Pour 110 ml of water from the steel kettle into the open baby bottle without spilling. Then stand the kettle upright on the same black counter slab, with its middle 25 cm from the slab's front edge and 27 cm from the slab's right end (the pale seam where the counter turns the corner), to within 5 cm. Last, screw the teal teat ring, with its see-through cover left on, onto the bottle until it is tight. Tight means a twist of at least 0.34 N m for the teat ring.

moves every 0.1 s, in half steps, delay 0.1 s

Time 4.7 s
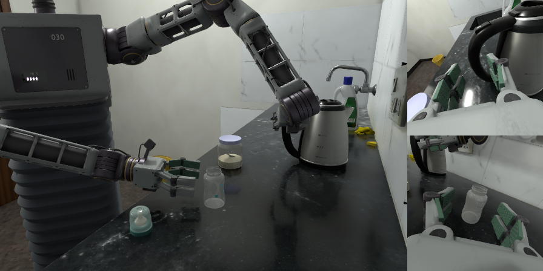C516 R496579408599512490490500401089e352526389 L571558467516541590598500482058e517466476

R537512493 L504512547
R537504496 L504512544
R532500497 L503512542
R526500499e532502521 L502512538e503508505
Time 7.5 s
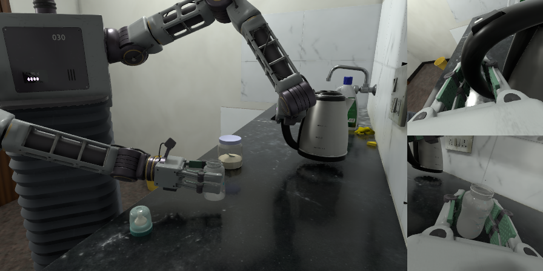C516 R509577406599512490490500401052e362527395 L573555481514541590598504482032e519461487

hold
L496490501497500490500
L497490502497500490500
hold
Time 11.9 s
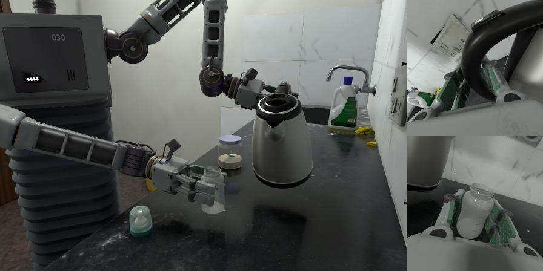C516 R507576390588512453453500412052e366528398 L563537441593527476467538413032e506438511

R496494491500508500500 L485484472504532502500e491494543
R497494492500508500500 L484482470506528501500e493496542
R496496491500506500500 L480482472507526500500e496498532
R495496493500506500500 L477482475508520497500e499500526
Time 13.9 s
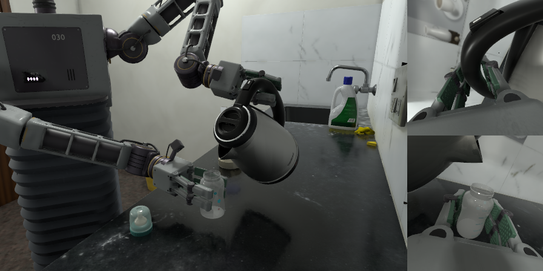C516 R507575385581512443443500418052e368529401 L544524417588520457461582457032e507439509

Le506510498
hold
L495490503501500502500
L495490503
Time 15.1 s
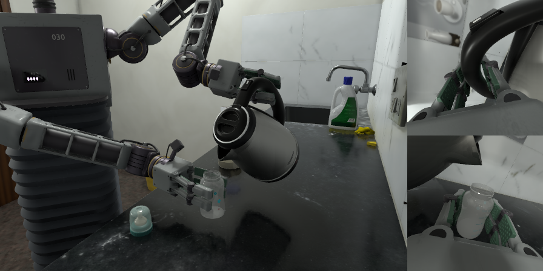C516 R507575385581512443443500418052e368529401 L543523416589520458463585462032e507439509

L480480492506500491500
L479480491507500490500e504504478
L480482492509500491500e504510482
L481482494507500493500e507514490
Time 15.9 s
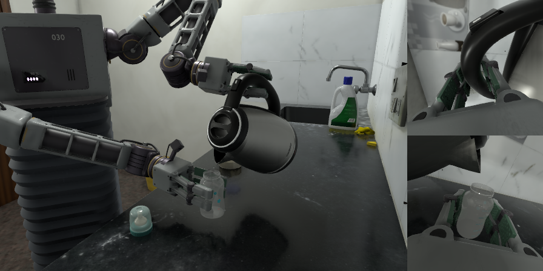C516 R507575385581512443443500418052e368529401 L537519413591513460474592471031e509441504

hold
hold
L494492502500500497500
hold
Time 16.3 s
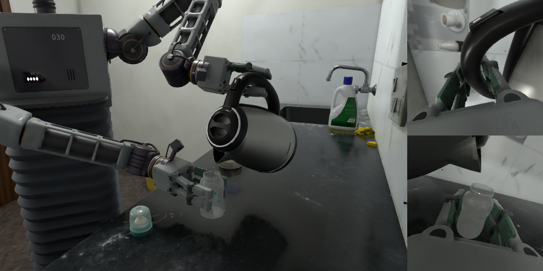C516 R507575384581512443443500418052e368529401 L537519413591513460474592472031e509441504

hold
hold
L497492502
hold
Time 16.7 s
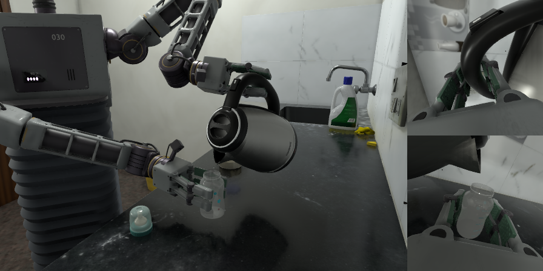C516 R507575384581512443443500418052e368529401 L537519412591513460475593472031e509441503

hold
hold
hold
hold
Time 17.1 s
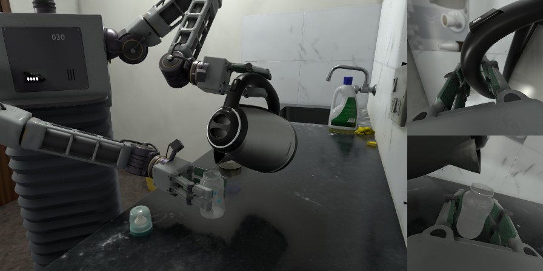C516 R507575384581512443443500418052e368529401 L537519412591513460475593472031e509441503

hold
hold
hold
hold
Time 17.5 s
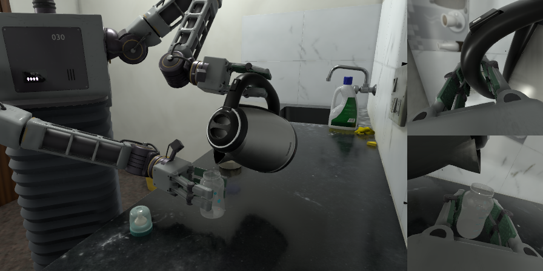C516 R507575384581512443443500418052e368529401 L537519412591513460475593472031e509441503

L492492503502500499500
L491490504500498497500
L490490503500498497500
L490490500502500496500
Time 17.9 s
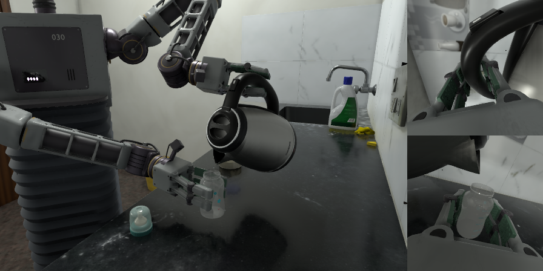C516 R507575384581512443443500418052e368529401 L536518413591512461476593472031e509441503

L492488499
L490488497502500496500
L490486497504500495500
L490486497504500495500
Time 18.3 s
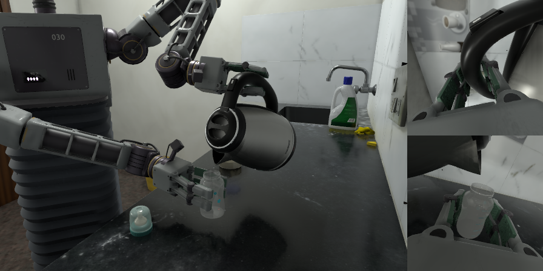C516 R507575385581512443443500418052e368529401 L535518412591511461478594474031e509441501

L489484495504500495500
L490486497504500495500
L492488499
L492488499502500496500
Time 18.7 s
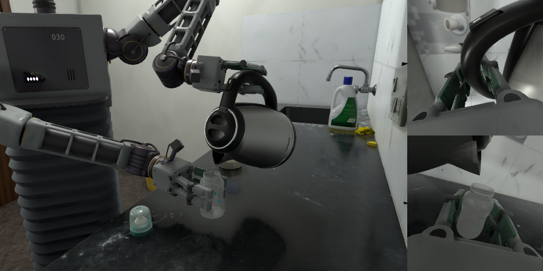C516 R507575384581512443443500418052e368529401 L534517411592509461480595476031e508440499

L492488499
hold
L496490501502500499500
hold
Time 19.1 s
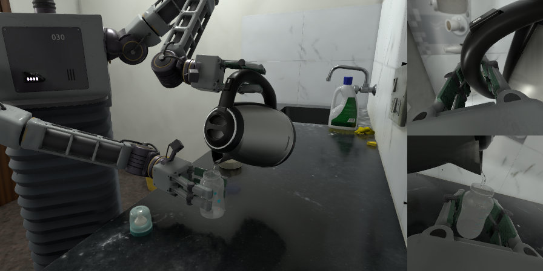C516 R507575384581512443443500418052e368529401 L533516410592509461481595477031e508440498

hold
hold
hold
hold
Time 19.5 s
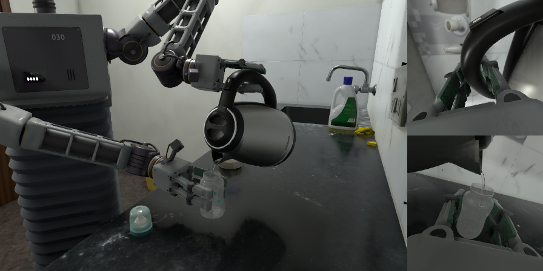C516 R507575384581512443443500418052e368529401 L533516410592509461481596478031e508440498

hold
hold
hold
hold
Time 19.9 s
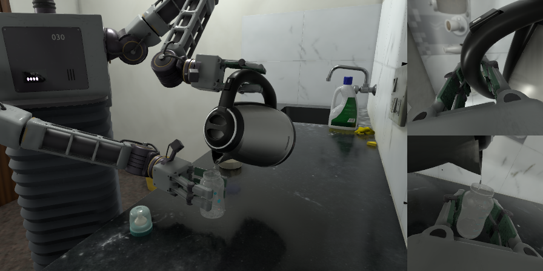C516 R507575384581512443443500418052e368529401 L533516410592509461481596478031e508440498

L496492501502500496500
L496490501
hold
L493490500
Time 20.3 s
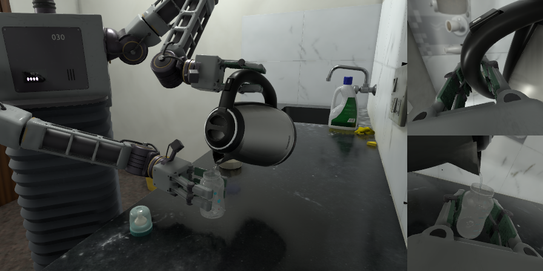C516 R507575384581512443443500418052e368529401 L533516410592508462482596478031e508439497

Le508512501
Le515518507
L497490502e514522510
L496490501502500496500e513518508
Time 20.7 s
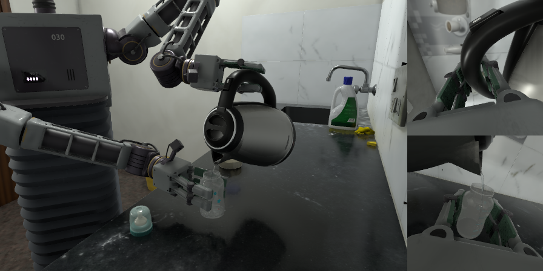C516 R507575384581512443443500418052e368529401 L532515410592508462482596478031e509441498

Le508512501
hold
hold
hold
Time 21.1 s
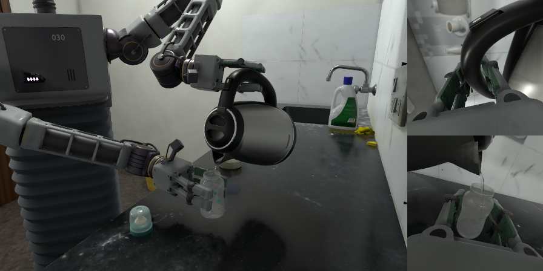C516 R507575384581512443443500418052e368529401 L532515410592508462483596479031e511444500

hold
hold
hold
hold
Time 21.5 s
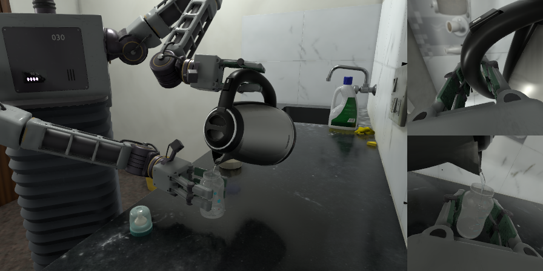C516 R507575384581512443443500418052e368529401 L532515410592508462483596479031e511444500

hold
hold
hold
hold
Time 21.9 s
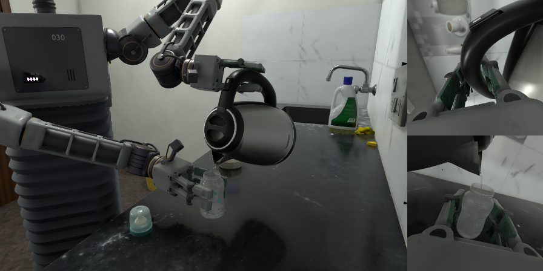C516 R507575384581512443443500418052e368529401 L532515410592508462483596479031e511444500

L496490501
hold
hold
hold
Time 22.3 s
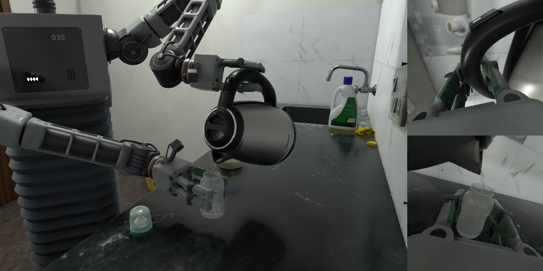C516 R507575384581512443443500418052e368529401 L532515409592508462483596479031e511444499

hold
hold
hold
hold
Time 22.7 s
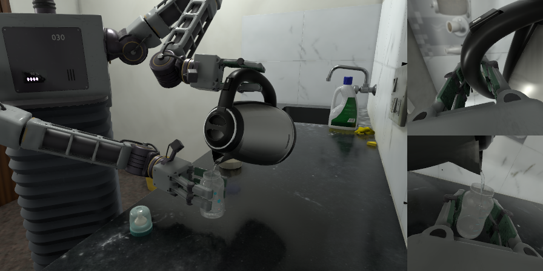C516 R507575384581512443443500418052e368529401 L532515409592508462483596479031e511444499

hold
hold
L494490502
L494490502503500498500
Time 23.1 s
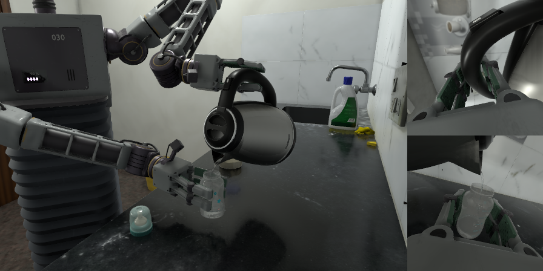C516 R507575384581512443443500418052e368529401 L532515409592508462483596479031e511444499

hold
hold
L496492501
L494490499500500497500
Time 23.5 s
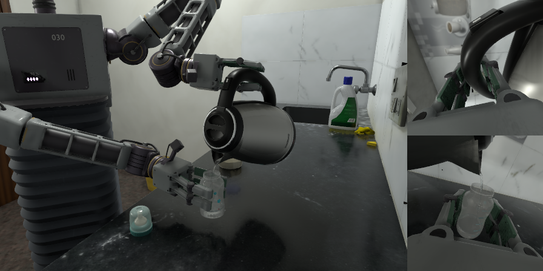C516 R507575384581512443443500418052e368529401 L532515409592508462484597480031e510443499

hold
hold
hold
L494492502503500498500
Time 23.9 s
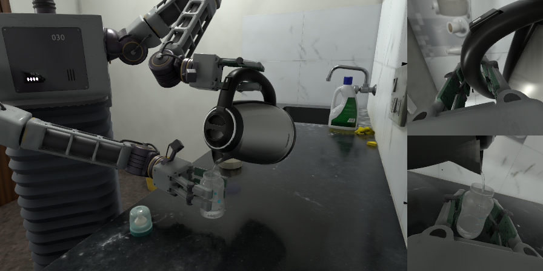C516 R507575384581512443443500418052e368529401 L532515409592507462484597480031e510443499

hold
hold
hold
hold
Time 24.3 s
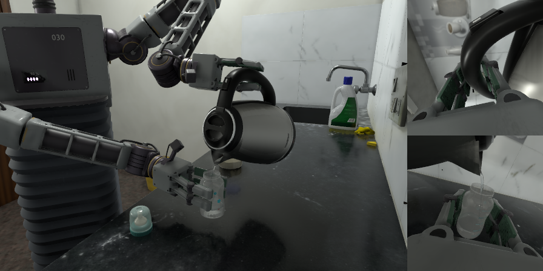C516 R507575384581512443443500418052e368529401 L531515409592507462484597481031e510443498

hold
L497490502
hold
L497492502
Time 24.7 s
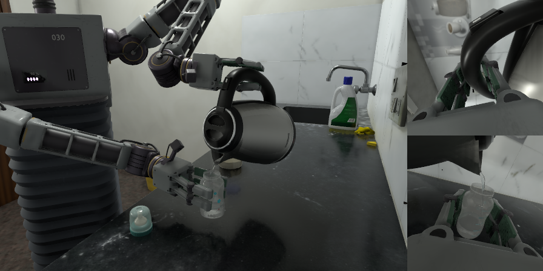C516 R507575384581512443443500418052e368529401 L532514409592507462484597481031e510443499

hold
hold
hold
hold
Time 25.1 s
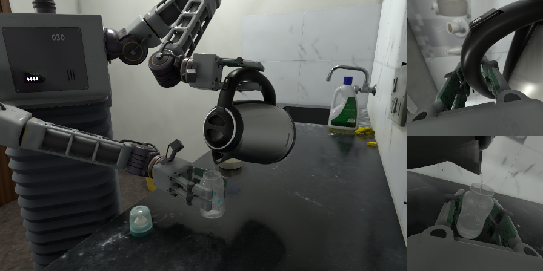C516 R507575384581512443443500418052e368529401 L532515409592507462484597481031e510443499

hold
hold
hold
hold
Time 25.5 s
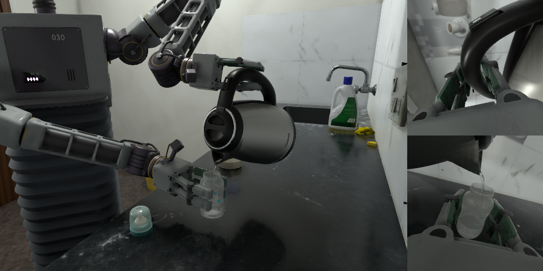C516 R507575384581512443443500418052e368529401 L532515409592507462484597481031e510443499

hold
hold
hold
hold
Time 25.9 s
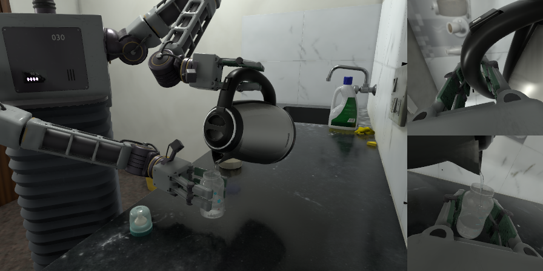C516 R507575384581512443443500418052e368529401 L532515409592507462484597481031e510443499

hold
hold
hold
hold
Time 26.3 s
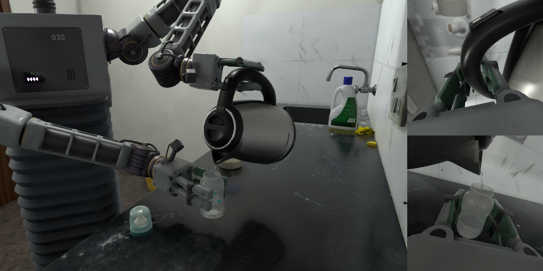C516 R507575384581512443443500418052e368529401 L532515409592507462484597481031e510443499

hold
hold
hold
hold
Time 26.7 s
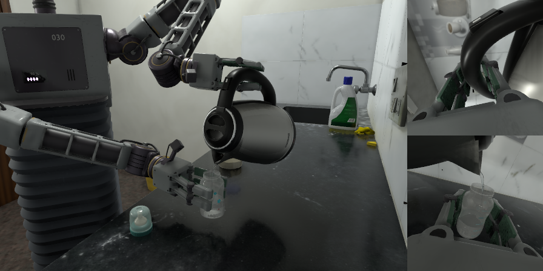C516 R507575384581512443443500418052e368529401 L532515409592507462484597481031e510443499

hold
hold
hold
hold
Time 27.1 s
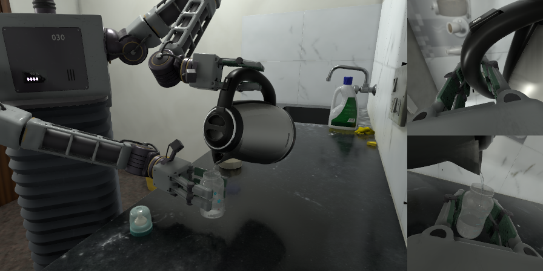C516 R507575384581512443443500418052e368529401 L532515409592507462484597481031e510443499

hold
hold
hold
hold
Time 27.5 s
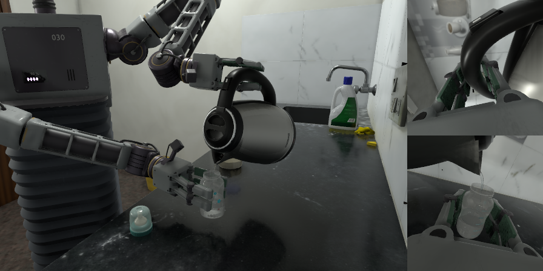C516 R507575384581512443443500418052e368529401 L532515409592507462484597481031e510443499

L494490502
L494490502500500497500
hold
hold
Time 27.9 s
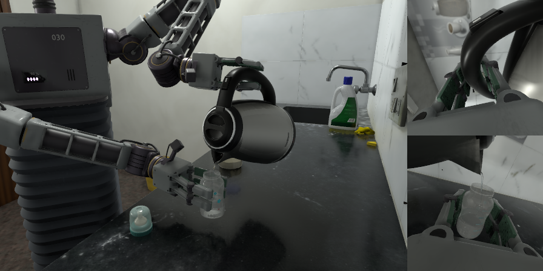C516 R507575384581512443443500418052e368529401 L531514409592507462485597481031e510443498

hold
L496492501
hold
hold
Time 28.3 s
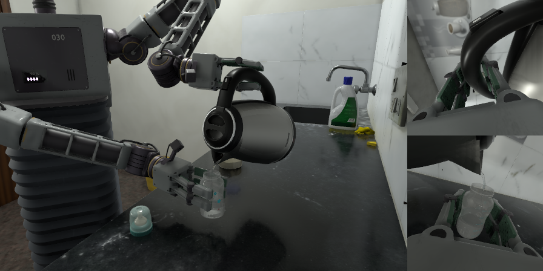C516 R507575384581512443443500418052e368529401 L531514409592507462485597481031e510443498

hold
hold
hold
hold
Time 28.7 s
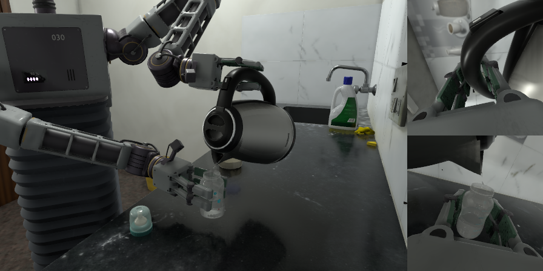C516 R507575384581512443443500418052e368529401 L531514409592507462485597481031e510443498

hold
hold
hold
hold
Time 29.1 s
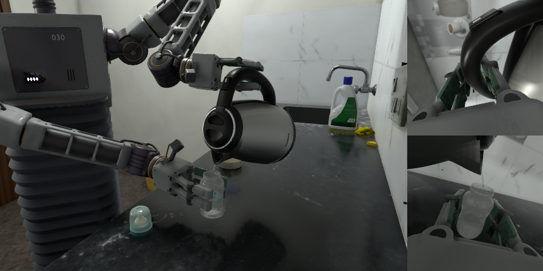C516 R507575384581512443443500418052e368529401 L531514409592507462485597481031e510443498

hold
hold
hold
hold
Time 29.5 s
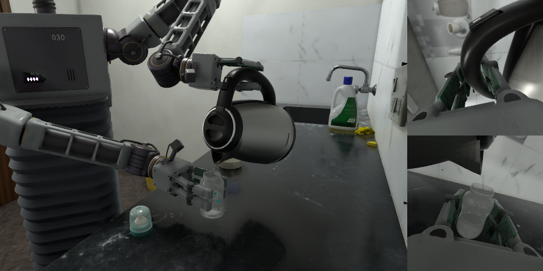C516 R507575384581512443443500418052e368529401 L531514409592507462485597481031e510443498

hold
hold
hold
hold
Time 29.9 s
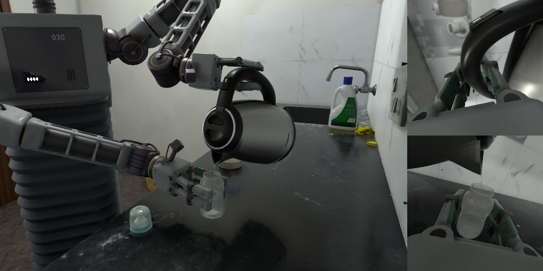C516 R507575384581512443443500418052e368529401 L531514409592507462485597481031e510443498

hold
hold
hold
hold
